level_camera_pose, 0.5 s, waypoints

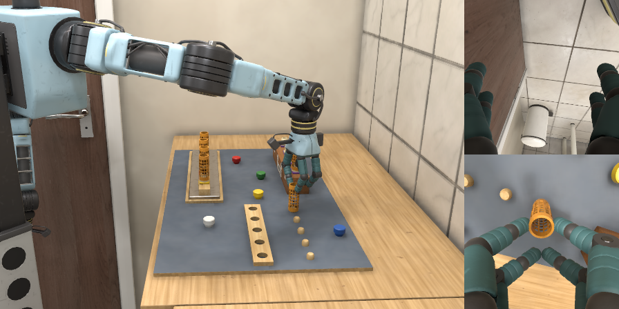R 169 481 1132, 0 100 0, -39 0 92, 20, tips 19 -18 131, 19 18 131, -19 8 127, -19 -8 127. L -712 877 1454, -29 95 11, 7 14 -99, 112, tips 19 66 131, 19 -66 131, -19 -66 131, -19 66 131. Base. Camera 1463, 0 34 94, 100 0 0
R542620533500600500461500592020t500500500i500500500m500500500r500500500 L322719614471595511507514401112t500500500i500500500m500500500r500500500 B500500500

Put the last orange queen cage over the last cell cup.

R537604540500600500461500592005t500508497i500487496r500501501
